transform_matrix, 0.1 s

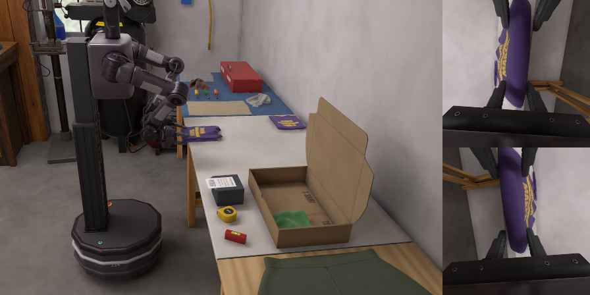R 396 -47 8, 95 21 -25, 26 1 97, 38. L 393 64 7, 96 -15 -26, -26 -1 -97, 38. Base. Camera 277 -1990 902, 14 89 -43, 99 -14 4
right matrix: -0.201 0.256 0.946 0.396 0.979 0.010 0.205 -0.047 0.043 0.967 -0.252 0.008; gripper: 0.038
left matrix: -0.142 -0.260 0.955 0.393 -0.989 -0.007 -0.148 0.064 0.045 -0.966 -0.256 0.007; gripper: 0.038
base: 0.000 0.000 0.000

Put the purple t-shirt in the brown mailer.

right matrix: -0.201 0.254 0.946 0.396 0.979 0.010 0.205 -0.047 0.043 0.967 -0.250 0.008; gripper: 0.025
left matrix: -0.142 -0.252 0.957 0.393 -0.989 -0.008 -0.149 0.064 0.045 -0.968 -0.248 0.007; gripper: 0.025
